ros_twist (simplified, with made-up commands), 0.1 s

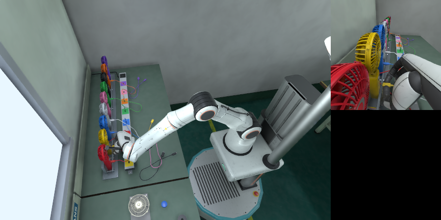R 780 -184 64, 52 -16 -84, -25 -97 2, 0, tips 22 53 154, 26 80 158, 9 64 88, -15 62 78, -32 60 72. Base. Camera 615 476 1137, -15 -62 -77, -97 25 -1

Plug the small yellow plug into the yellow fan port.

twist: {linear: {x: 0.009, y: 0.000, z: 0.003}, angular: {x: 0.00, y: 0.00, z: 0.00}}
gripper: {position: 0.001}
thumb: {thumb_x: 0.000, thumb_y: 0.000, thumb_z: 0.000}
index: {index_x: 0.000, index_y: 0.000, index_z: 0.000}
middle: {middle_x: 0.000, middle_y: 0.000, middle_z: 0.000}
ring: {ring_x: 0.000, ring_y: 0.000, ring_z: 0.000}
little: {little_x: 0.000, little_y: 0.000, little_z: 0.000}
cmd_vel: {linear: {x: 0.000, y: 0.000}, angular: {z: 0.00}}
